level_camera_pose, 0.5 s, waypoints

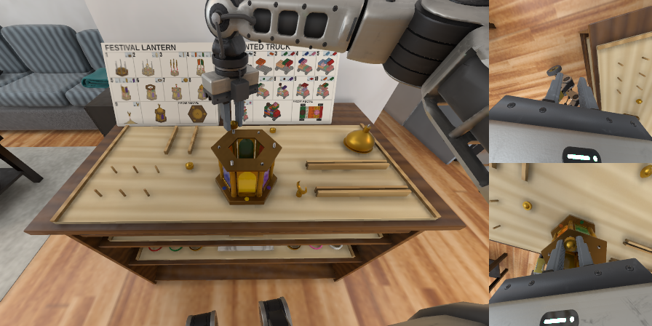R -29 249 381, -1 100 0, 84 1 55, 23. L -460 232 101, 0 100 0, 45 0 89, 30. Base. Head -9 46. Camera 427, 0 72 70, 100 0 0
R493562345499600500584501555023 L385558275500600500545500589030 B500500500 E500500

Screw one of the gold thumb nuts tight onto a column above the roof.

R493565345499600500584501555020
